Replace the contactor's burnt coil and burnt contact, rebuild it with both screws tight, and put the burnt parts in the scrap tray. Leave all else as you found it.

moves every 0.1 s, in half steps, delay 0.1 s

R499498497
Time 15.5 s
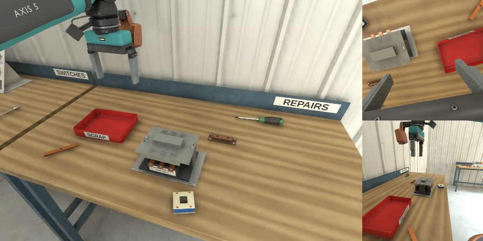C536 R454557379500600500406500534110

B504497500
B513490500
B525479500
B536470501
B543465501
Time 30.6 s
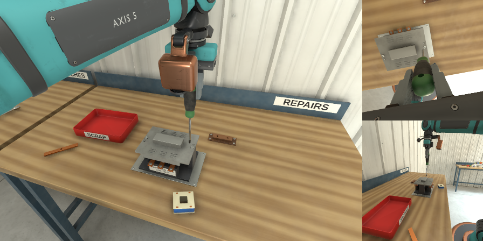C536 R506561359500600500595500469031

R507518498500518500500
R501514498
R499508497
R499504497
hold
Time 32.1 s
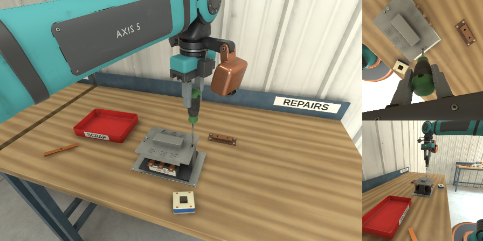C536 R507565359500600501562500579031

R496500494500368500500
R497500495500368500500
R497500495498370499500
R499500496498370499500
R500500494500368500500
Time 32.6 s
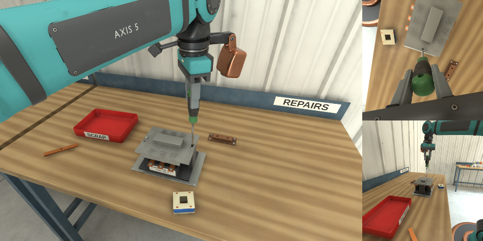C536 R507565358500600500465500594031

R500500494499368502500
R501500496500368500500
R501500496498370499500
R503500497498370499500
R503500497499370502500
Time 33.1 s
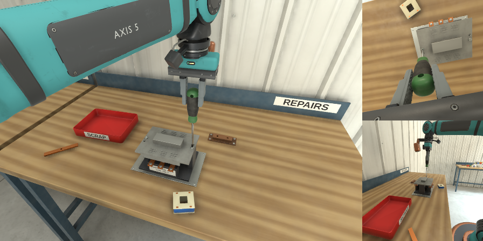C536 R507565358500600500402500519031

R503500499499368502500
R503500499498368499500
R500500500498368499500
R502500501500370500500
R502500501500370500500
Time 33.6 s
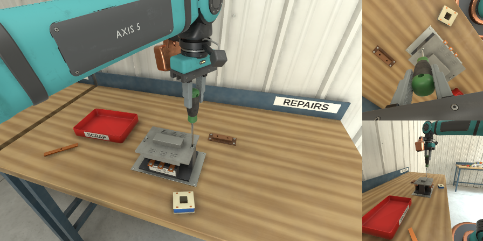C536 R508565358500600500433500426031

R501500503500370500500
R499500502498368499500
R497496501498396499500
R498488499500442500500
R499484497500508500500
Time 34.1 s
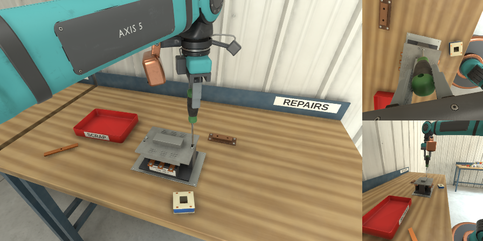C536 R508565359500600500519500402031

R499486496500568500500
R497494495500608500500
R497496495500626500500
R496496494500628500500
R495496496500628500500
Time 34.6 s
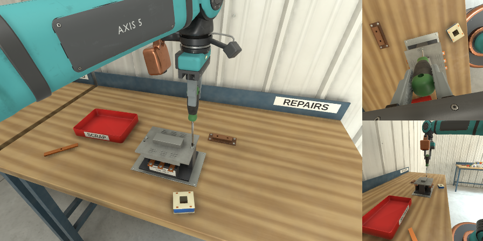C536 R508563358500600500458500409031

R495498496500628500500
R495498496502630501500
R495498496503630499500
R494496498501630498500
R494496498500630500500
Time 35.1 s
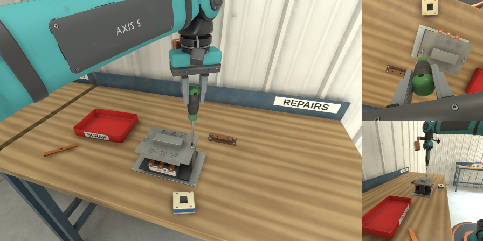C536 R508563358500600500401500488031

R496498501500630500500
R496498499500630500500
R496498501500628500500
R496496501500628500500
R496496501500630500500
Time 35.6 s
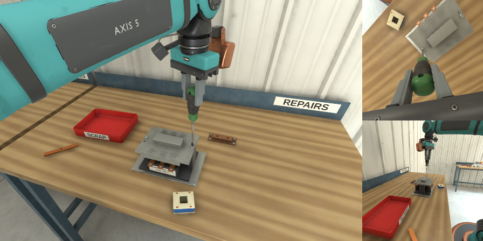C536 R507563358500600500438499578031

R497496501498630499500
R497498501498630499500
R499498504500628500500
R499498502500630500500
R499496502500630500500
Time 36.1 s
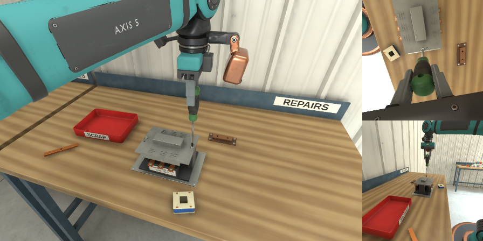C536 R507563359500600500534500594031

R500498500500630500500
R500498500500630500500
R502498501500630500500
R502500501500608500500
R500508500499566502500
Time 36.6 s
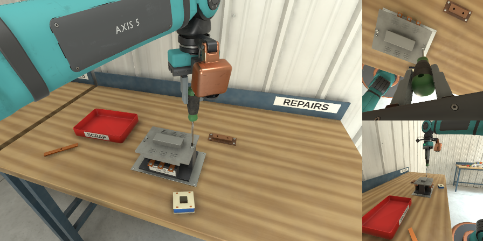C536 R507563359500600500598500520031

R499512497499506502500
R497508497500442500500
R495502496500398500500
R495500496500376500500
R495500496500370500500
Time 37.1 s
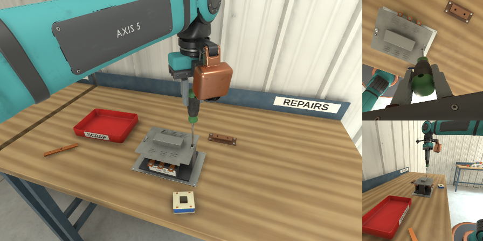C536 R507565359500600500591500541031

R495500496500368500500
R495500496500368500500
R497500495500368500500
R497500495500368500500
R497500495500368500500
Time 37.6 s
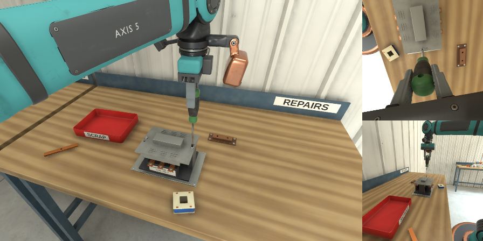C536 R507565359500600500512500599031

R497500495500370500500
R499500496500370500500
R500500494499370502500
R501500496499368502500
R501500496499368502500
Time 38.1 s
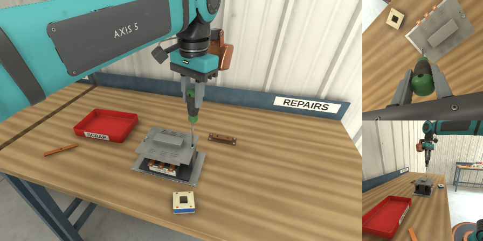C536 R507565358500600500422500563031

R501500496500368500500
R501500496500368500500
R503500499500368500500
R503500499497370501500
R502500501497370501500
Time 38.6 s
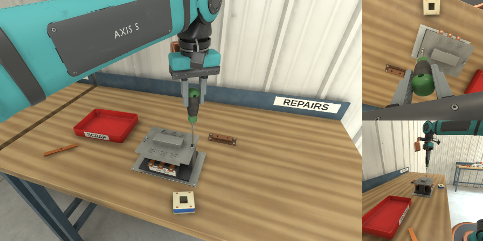C536 R508565358500600500406500466031

R502500501500370500500
R500500500500368500500
R500500500500368500500
R499500502498368499500
R499500502497382501500
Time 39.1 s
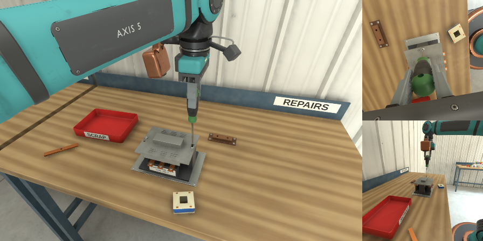C536 R508565358500600501480501402031

R499500502497424501500
hold
R499500497500492500500
hold
hold
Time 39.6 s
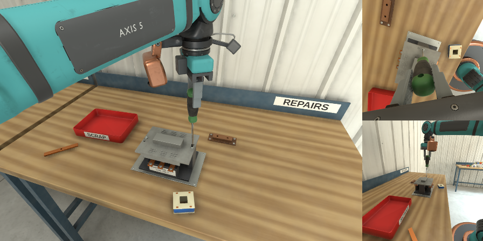C536 R508565359500600500523500403031

R499492497
R499486497500506500500
R497484497500544500500
R497490495500588500500
R497494495500620500500
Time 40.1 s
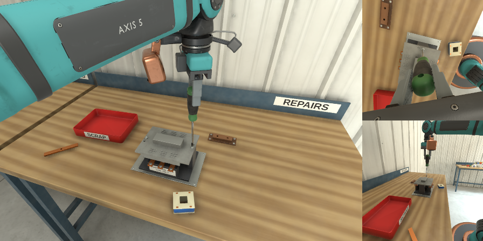C536 R508563359500600500508500400031

R497496495500628500500
R497496495500630500500
R495498496500630500500
R495498496501630498500
R495498496501628498500
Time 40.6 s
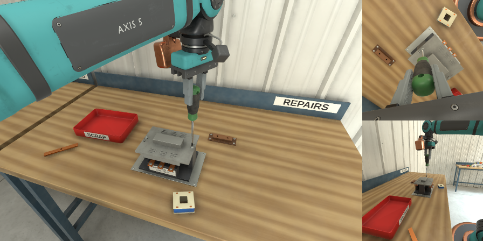C536 R508563358499600499420499440031

R495496496501628498500
R494496498502630501500
R494498500502630501500
R496498501500630500500
R496498501500630500500
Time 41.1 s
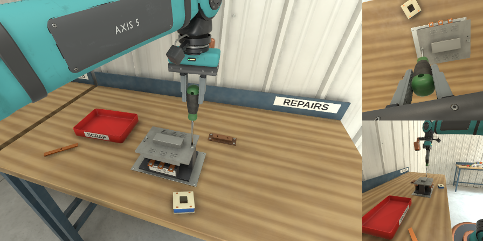C536 R507563358499600500407499536031

R496496501498630499500
R496496501500630500500
R497496501500628500500
R497498501500628500500
R497498501498630499500
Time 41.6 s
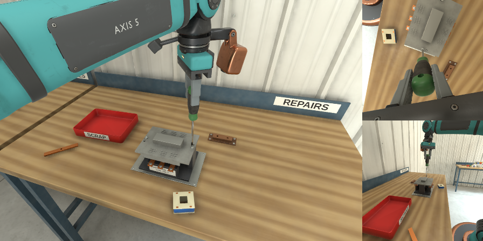C536 R507563358500600501482499598031

R499498502498630499500
R499498502498630499500
R499498502500630500500
R500496500500630500500
R502496501500630500500
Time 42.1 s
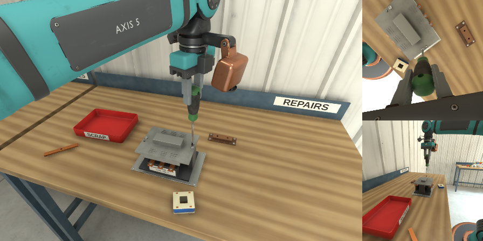C536 R507563359500600500574500567031

R503498499500626500500
R500504500500592500500
R499512497
R496512499500478500500
R496506499500422500500
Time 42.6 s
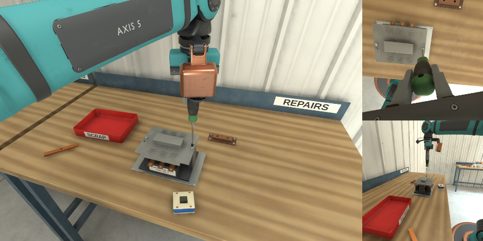C536 R508565359500600500600500503031

R496500499500384500500
R497500497500372500500
R495500496500370500500
R496500494500370500500
R496500494500368500500
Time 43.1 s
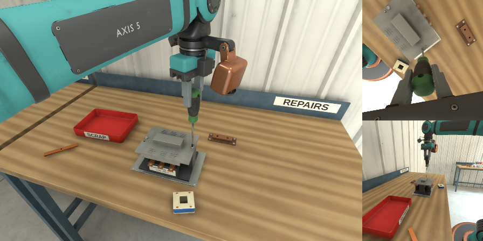C536 R507565359500600500561500579031

R497500495499368502500
R497500495499368502500
R497500495499368502500
R497500495499368502500
R498500493499368502500
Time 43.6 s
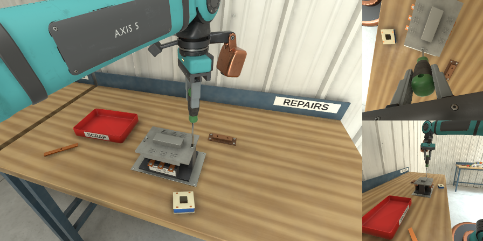C536 R507565358500600500464500593031

R500500494499368502500
R501500496499370502500
R501500496499370502500
R501500496497368501500
R501500496499368502500
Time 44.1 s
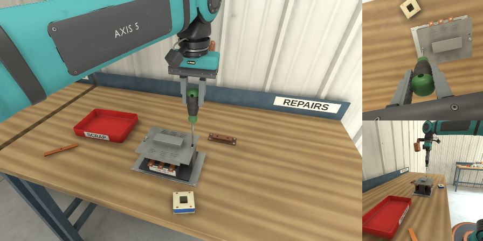C536 R507565358500600500402500519031

R501500498497368501500
R503500499497368501500
R502500501497368501500
R503500499497370501500
R500500500498370499500
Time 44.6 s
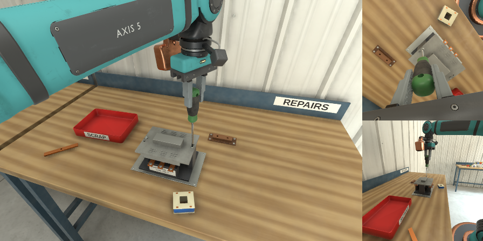C536 R508565358500600500433500426031

R500500500500368500500
R500500500498368499500
R500496500498396499500
R498488499498442499500
R499484497498508499500
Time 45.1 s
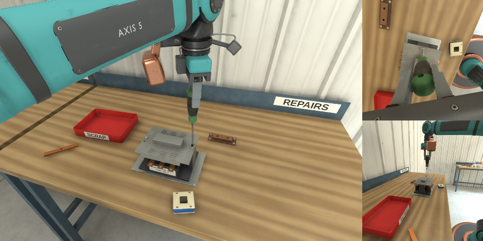C536 R508565359500600500519500402031

R499486496498568499500
R499494496500610500500
R497496495502626501500
R496496494503628499500
R495496496500628500500
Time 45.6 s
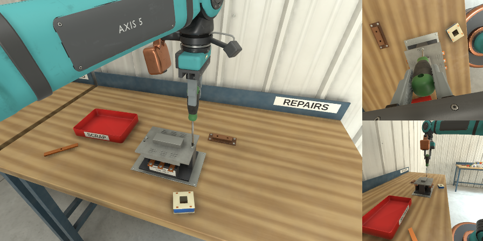C536 R508563358500600500458500409031

R495498496500630500500
R496498499500630500500
R495496496501630498500
R494496498501628498500
R494498498501630498500
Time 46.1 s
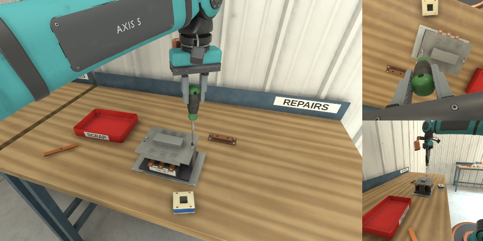C536 R508563358500600499401500488031

R494498498500630500500
R496498501500630500500
R496496501500628500500
R496498501501628498500
R496496501501630498500
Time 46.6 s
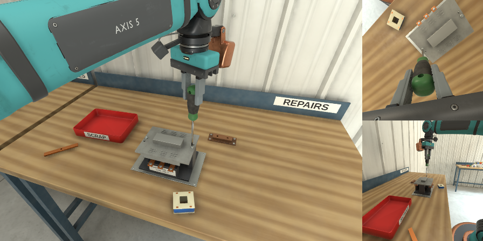C536 R507563358500600500438500578031

R497496501500630500500
R499496504500630500500
R499498502500630500500
R499498502500630500500
R500498500500630500500
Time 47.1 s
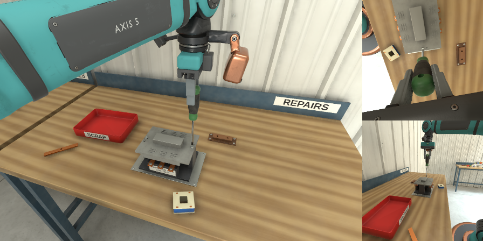C536 R507563359500600500534500594031

R499498502500630500500
R500498500500628500500
R500496500500628500500
R501500498499608502500
R501508498499568502500
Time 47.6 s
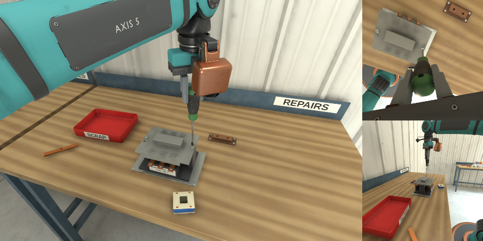C536 R507563359501600500598499521031

R501512498
R498508499
hold
hold
R499500497
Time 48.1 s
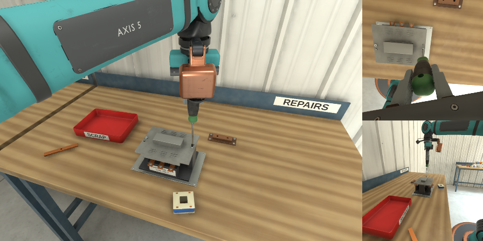C536 R508565359500600500600500501031

hold
R499500497500480500500
R496500499500438500500
R494500498500396500500
R494500498500374500500
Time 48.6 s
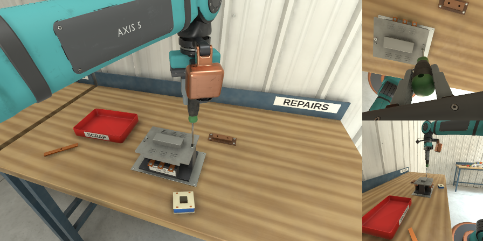C536 R508565359500600500597500522031

R495500496500370500500
R495500496500370500500
R496500494500368500500
R496500494500368500500
R497500495499368502500
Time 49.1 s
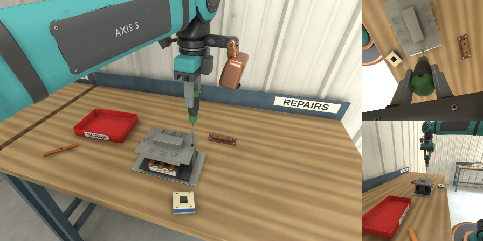C536 R507565359500600500532500595031

R497500495499370502500
R499500496499368502500
R498500493499368502500
R500500494499368502500
R499500496499370502500
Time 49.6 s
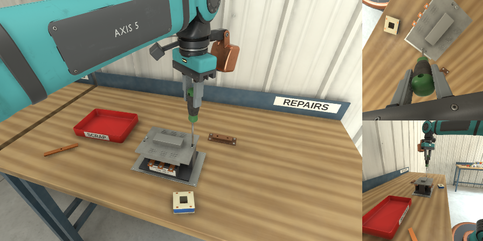C536 R507565358500600500436500577031

R501500496499370502500
R501500496499368502500
R501500496499368502500
R501500496499368502500
R501500498497370501500
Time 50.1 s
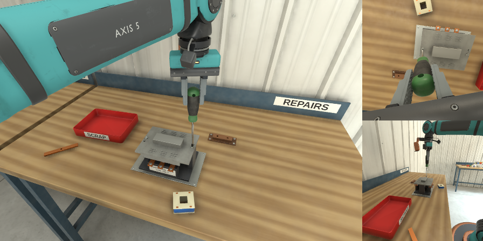C536 R508565358500600500401500486031

R503500499497370501500
R502500501497368501500
R500500500499368502500
R500500500500368500500
R500500500500370500500
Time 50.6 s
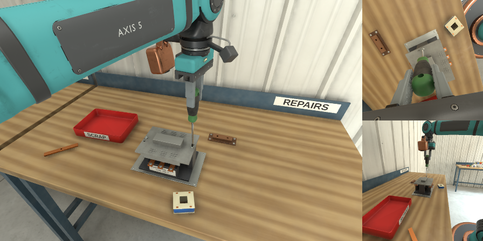C536 R508564358500600500460500408031

R500498500498382499500
R500490500498422499500
R498484499498478499500
R497484495500546500500
R497492495500596500500
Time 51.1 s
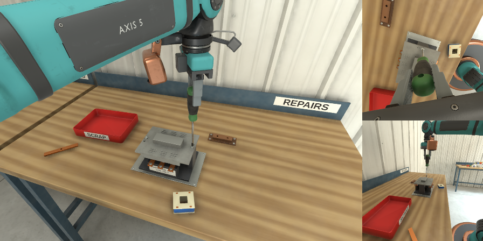C536 R508563359500600499519499402031

R497496495500622500500
R497498497500628500500
R497496497501630498500
R496496494501630498500
R495496496501630498500
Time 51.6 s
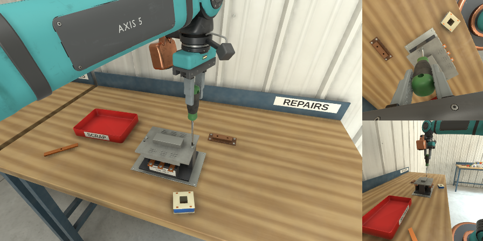C536 R508563358500600499431499428031

R495498496502628501500
R494498498502628501500
R494498498500630500500
R494496498501630498500
R496496501501630498500
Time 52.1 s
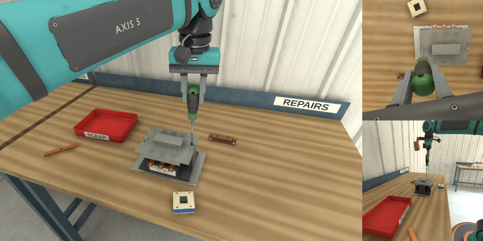C536 R507563358499600500402499521031

R496496501501628498500
R496498501500630500500
R496498501500630500500
R497498501500630500500
R497498501500628500500
